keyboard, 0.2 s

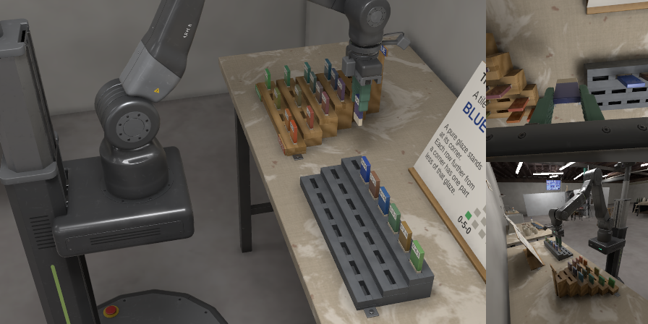R 249 800 1311, 0 100 0, 21 0 -98, 35. Base. Camera 1802, -2 59 80, 100 3 0

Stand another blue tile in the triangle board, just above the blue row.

> d5 r7 w46 x35
